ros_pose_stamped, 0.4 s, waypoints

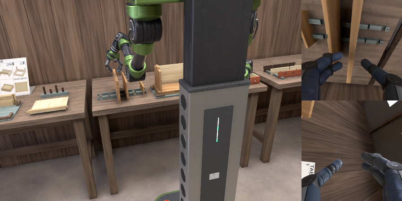R 619 -387 1076, 55 62 56, -69 -4 72, 38, tips 0 -28 145, 12 27 147, -12 27 147. L 719 335 1003, 26 0 -97, -1 100 0, 36, tips 0 27 145, 12 -26 146, -12 -26 147. Base. Camera -927 416 1489, 89 -18 -41, -22 -97 -5
right_pose: {position: {x: 0.6190, y: -0.3871, z: 1.0757}, orientation: {x: 0.052, y: 0.465, z: 0.720, w: 0.513}}
right_gripper: {position: 0.0382}
right_thumb: {thumb_x: 0.0000, thumb_y: -0.0282, thumb_z: 0.1453}
right_index: {index_x: 0.0115, index_y: 0.0271, index_z: 0.1466}
right_middle: {middle_x: -0.0115, middle_y: 0.0272, middle_z: 0.1468}
left_pose: {position: {x: 0.7194, y: 0.3351, z: 1.0027}, orientation: {x: -0.003, y: 0.991, z: -0.001, w: 0.130}}
left_gripper: {position: 0.0363}
left_thumb: {thumb_x: 0.0000, thumb_y: 0.0272, thumb_z: 0.1454}
left_index: {index_x: 0.0115, index_y: -0.0263, index_z: 0.1463}
left_middle: {middle_x: -0.0115, middle_y: -0.0260, middle_z: 0.1466}
base: {forward: 0.0000, left: 0.0000, turn_left: 0.000}

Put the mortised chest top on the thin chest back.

right_gripper: {position: 0.0384}
right_thumb: {thumb_x: 0.0000, thumb_y: -0.0281, thumb_z: 0.1456}
right_index: {index_x: 0.0115, index_y: 0.0267, index_z: 0.1468}
right_middle: {middle_x: -0.0115, middle_y: 0.0266, middle_z: 0.1471}
left_pose: {position: {x: 0.7194, y: 0.3346, z: 0.9846}, orientation: {x: -0.002, y: 0.991, z: -0.001, w: 0.130}}
left_gripper: {position: 0.0330}
left_thumb: {thumb_x: 0.0000, thumb_y: 0.0222, thumb_z: 0.1444}
left_index: {index_x: 0.0115, index_y: -0.0234, index_z: 0.1458}
left_middle: {middle_x: -0.0115, middle_y: -0.0221, middle_z: 0.1461}
base: {forward: 0.0000, left: 0.0001, turn_left: 0.000}
